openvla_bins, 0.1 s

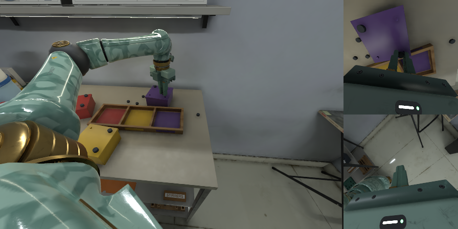R 516 417 -24, 27 34 90, 84 37 -39, 0. L -41 -109 594, 0 73 68, 76 44 -47, 15. Base. Head 42 43. Camera 412, 0 -73 -68

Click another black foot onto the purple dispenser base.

128 128 128 128 128 128 0 130 130 128 128 128 128 15 128 128 128 128 128
